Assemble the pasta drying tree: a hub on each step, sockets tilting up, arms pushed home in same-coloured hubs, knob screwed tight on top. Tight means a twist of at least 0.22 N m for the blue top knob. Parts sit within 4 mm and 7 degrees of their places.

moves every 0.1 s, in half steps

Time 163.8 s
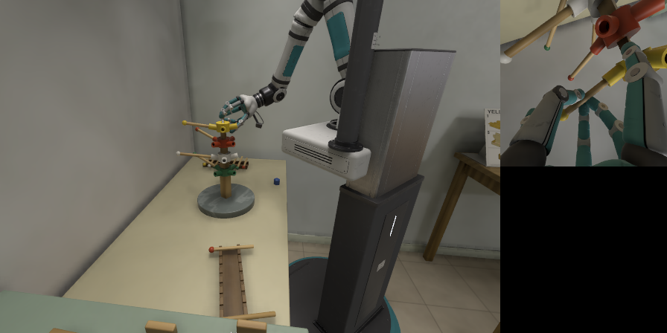C525 R473559499412538472468408476006t500489646i589471645m506510645r494509646l411471645e564448478

R503498493
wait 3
R503500493
hold
hold
R502500496
R502498499
R502498503
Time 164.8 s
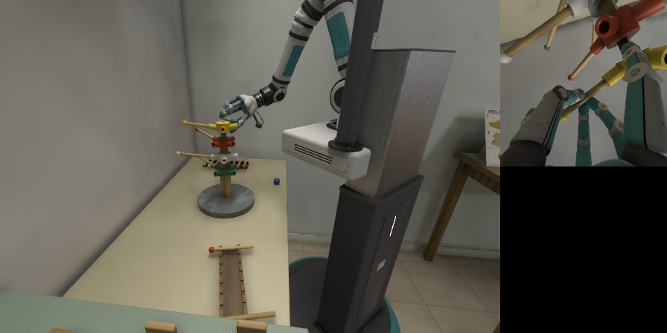C525 R473559499412538472468408476006t500489646i589471645m506509645r494509646l411471645e564448477

R501496506
hold
hold
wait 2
Rt500523483m490482486r512479483
R503498501498502501500t500509495m497493496r504492495
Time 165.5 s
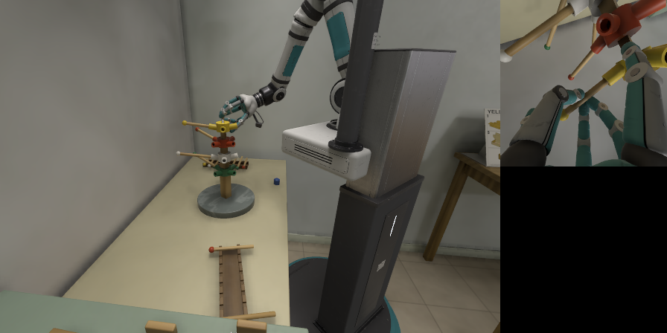C525 R473559500412538472468408476006t500489646i589471645m507509645r494509646l411471645e564448478

Rt500499500m500501500r499500500
R503498501500500500500r499501500
Rm500501500
Rt500500499r499500499
R503496501501500502500t500498499i503499499m502502499r498502499l497499499
Rr497502499
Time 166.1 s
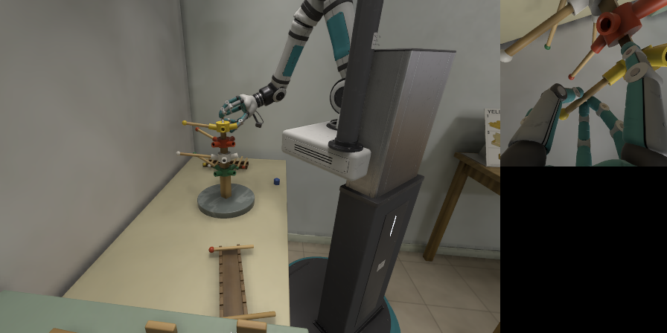C525 R473558500412538472468408477012t500485646i589471645m508512646r493512646l411471645e564448478

Rt500498499r498503500
Rt500499500i503499498r499502500l496499498
Ri511497493m500500501r499501501l489496493
R506496501i512496492m500500501l487496492
R513494506i513496491l486496491
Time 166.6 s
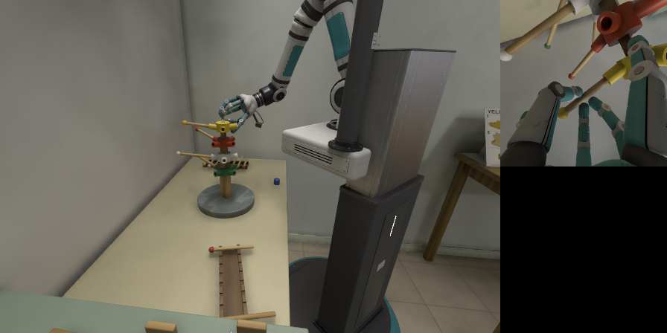C525 R473558500412537472468408477017t500484646i599468640m510513646r490514646l400467639e564448478

R522488517i510497493
R532480529i508497494l494498495
R535472530501498497500t500498501i506498495m501502501r499501500l496498496
R532466520503496493500l496498496
R525458503506494487500i502499498
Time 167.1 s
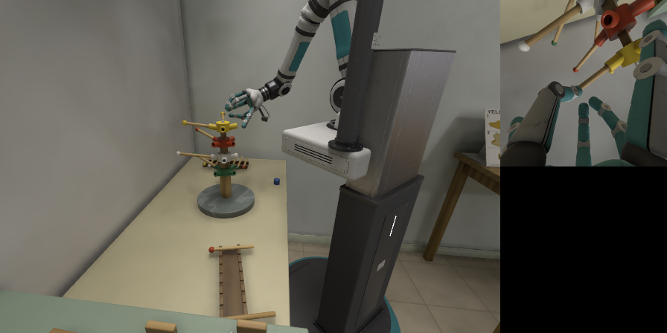C525 R480553506413540471467409475019t500482647i611464631m510514647r490515647l390464631e570446475

R524446485507492481500t500499500i502499498m501501500
R519444470508488479500t500499500l499500499
R517450459510484478500l499500499
R512464448512480478500t500502499m499499499r501499499
R508480429518476479500t500506497i498501502m497495498r503496498l501501502
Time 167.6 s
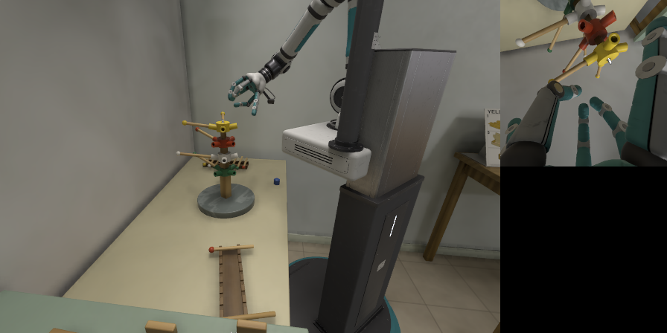C525 R484542499424556467455418465021t500481647i612463629m511515647r489515647l388463629e582442457

R502498409521472480500t500502499i501500500m499499499r501499499l499500500
R501512391522466482500t500505498i497501502m497496498r503496498l503501503
R499524381520462483500t500509495i495502504m495493495r505493495l506502505
R495532378519460486500t500512493i492502507m494491494r506491494l508502507
R493538379518460487500t500508495i494502505m495494496r505493496l506502505
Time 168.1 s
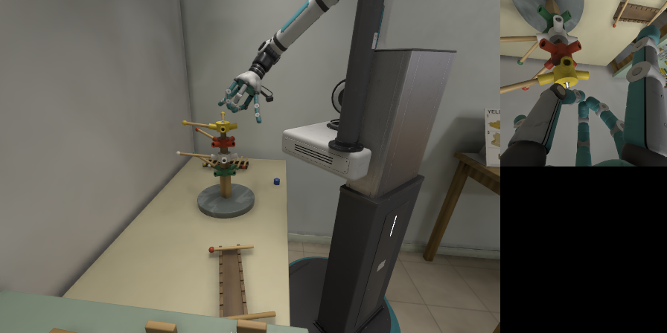C525 R484546468449576460458437434002t500493641i605466636m507507642r493508642l395466636e590442451

R493544379516460488500t500492505i508497493m503506504r497506504l493497493
R494546381513462490500t500489507i508497493l492497493
R495550383511464491500l491497492
R498554383509466492500i504499496m502503502
R501558384506468491500r499501501
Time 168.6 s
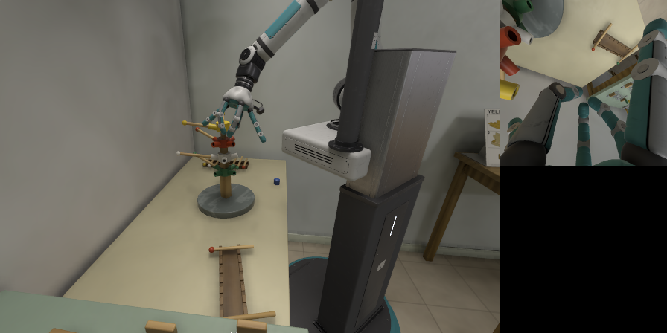C525 R483559436471586457479451416016t500484647i611464631m509513646r491513646l387463629e580442454

R502560386505470490500
R500564387505474490500i503499497
R503566387504476491500i503499498
R507568390504478491500
R508570391504482491500
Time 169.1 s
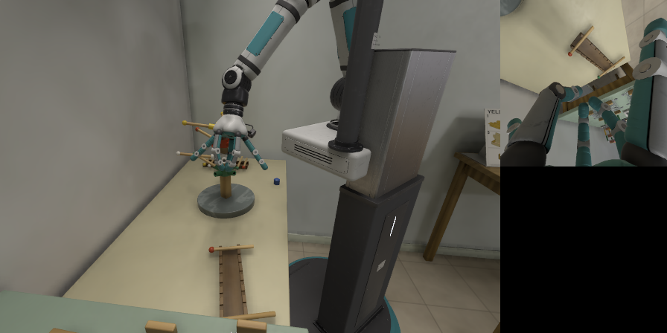C525 R484577406490590458496457410017t500483647i612464630m510513647r490514647l387463629e559446447

R507574394505484492500
R510576395504486491500
R511576397505488490500
R511578397505490490500
R511580397504490491500
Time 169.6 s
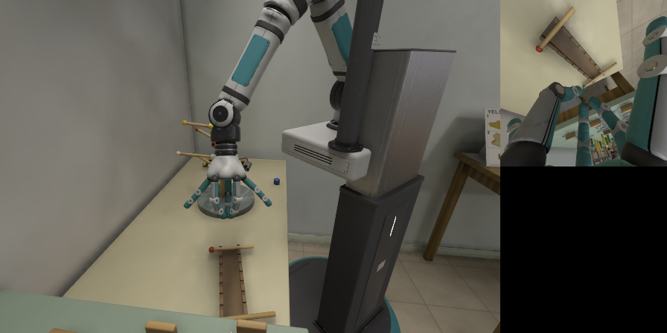C525 R487597377504593463504463407017t500483647i612463629m510513647r490514647l387463629e540458429

R512580398504490491500
R510580399504490491500
R511576404504492491500
R511570411504492491500
R509560424503492493500
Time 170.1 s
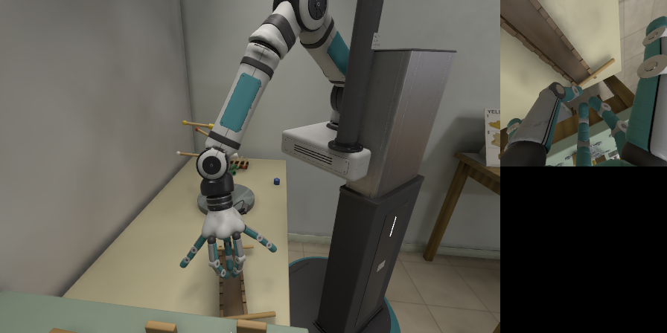C525 R490618350515594468510467406017t500483647i612463629m510513647r490514647l387463629e530478409

R505548440501494494500
R504534457500496496500
R503520475501498497500
R503510486
hold
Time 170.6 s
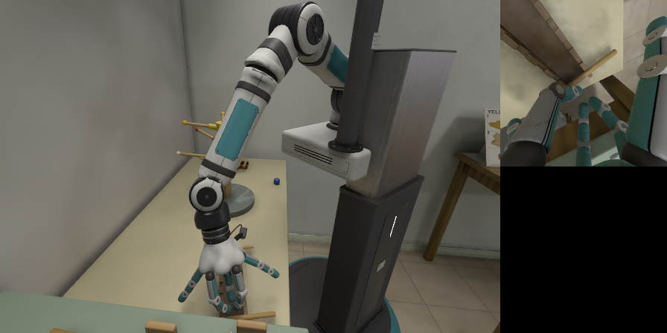C525 R491627339520594471512468406017t500483647i612463629m510513647r490514647l387463629e527489401

hold
hold
hold
R499498503
R498498504
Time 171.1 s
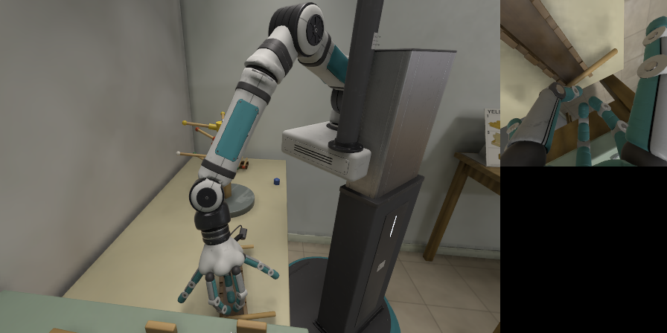C525 R491627339520593470512468406017t500483647i612463629m510513647r490514647l387463629e527489401

hold
hold
hold
R501506502
R501514502
R500530504
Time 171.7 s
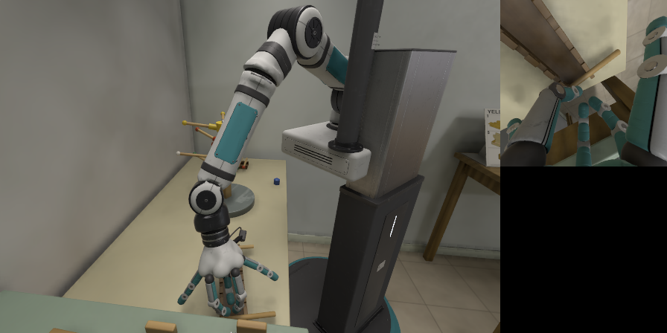C525 R491629339520593470512468406017t500483647i612463629m510513647r490514647l387463629e527490401

R500542504
R501544502
R501536502
R501526502
R501516502t500502500m499499500r501499500
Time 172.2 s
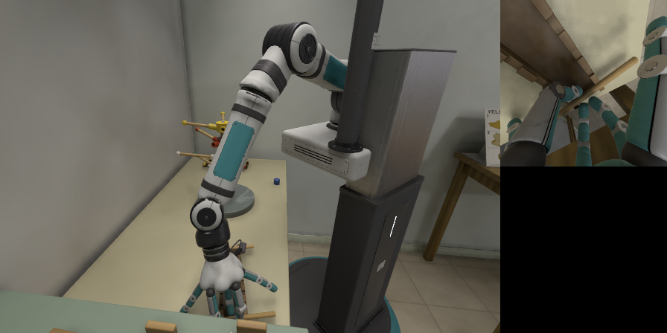C525 R491639340520593470512468406017t500483647i612463629m510513647r490514647l387463629e524498398

R501508502t500506500m497496500r503496500
hold
Rt500506500m497496500r503496500
Rt500506496m496495497r503495497l501500500
Rt500519487i496501503m490486489r510486489l503501503
